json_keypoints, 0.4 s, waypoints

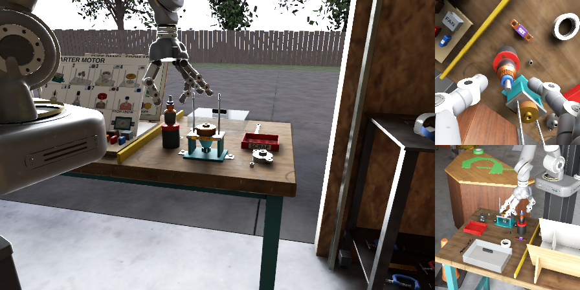R 514 80 161, 0 0 -100, 89 -46 0, 59, tips 0 -42 176, 30 121 161, 0 41 178, -30 124 158. Base. Camera -167 -529 329, 79 50 -34, 54 -84 1
{"arm": {"points": [513.6, 80.3, 280.7, 478.3, 98.4, 160.7, 548.9, 62.0, 160.6], "thumb": [0.0, -41.8, 176.4], "index": [30.3, 120.6, 160.7], "middle": [0.0, 40.8, 178.3], "ring": [-30.3, 123.5, 157.9]}, "base": [0.0, 0.0, 0.000]}

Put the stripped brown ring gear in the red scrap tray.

{"arm": {"points": [512.9, 44.0, 350.7, 471.9, 59.5, 230.7, 554.0, 28.7, 230.6], "thumb": [0.0, -46.9, 176.4], "index": [30.3, 122.9, 158.3], "middle": [0.0, 44.8, 178.2], "ring": [-30.3, 123.8, 157.5]}, "base": [0.2, 0.0, 0.001]}
